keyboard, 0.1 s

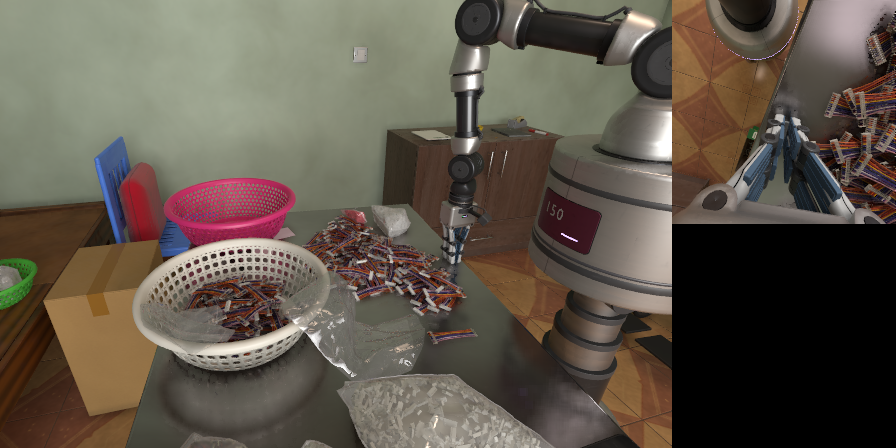R 334 540 932, 0 100 0, -94 0 -35, 7. Camera 1311, 0 43 90, 100 -1 0

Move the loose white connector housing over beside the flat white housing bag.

> r1 x7
